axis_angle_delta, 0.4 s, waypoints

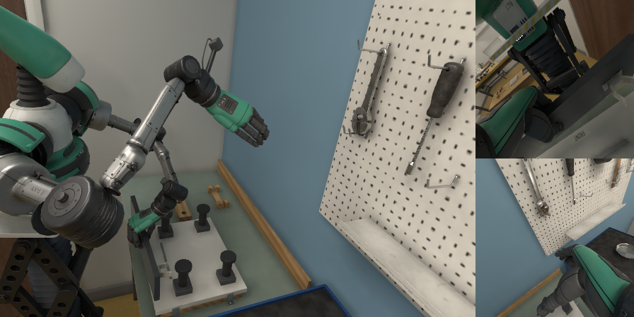R 535 -109 575, 34 66 -67, 82 -56 -13, 96, tips 15 -12 123, 21 106 124, 4 106 125, -13 107 122, -28 104 102. L 258 0 108, -1 2 -100, 98 19 -1, 9, tips 16 -28 124, 21 -53 126, 2 -52 125, -12 -51 122, -27 -48 109. Base. Camera 384 -870 852, 17 88 -44, 98 -13 11

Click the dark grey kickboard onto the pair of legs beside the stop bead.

right position: 0.0 0.0 0.0
left position: 1.7 0.4 -3.7; rotation: -0.31 -0.30 -0.90 1.2; gripper: 0.0; thumb: -0.1 -4.2 -2.0; index: -0.3 2.8 -1.4; middle: 0.2 1.0 -0.6; ring: 0.0 0.4 -0.2; little: 0.1 0.1 0.0
base: 0.0 0.0 0.0
